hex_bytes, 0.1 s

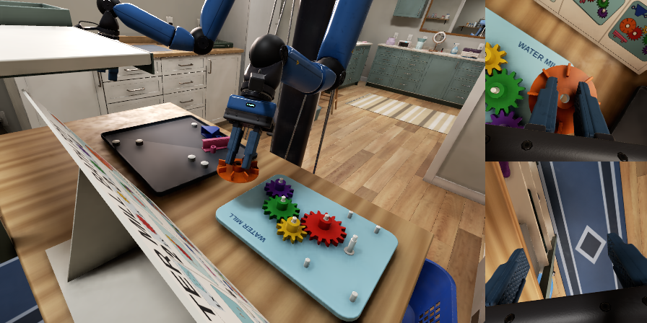R -481 256 991, -17 98 -7, -70 -7 71, 94. L 17 261 438, -19 82 -53, -94 0 34, 23. Camera 377, 5 51 86, 100 -9 0

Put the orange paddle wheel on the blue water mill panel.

8007FF8008008008000008406D482B8357FB7A4FFF
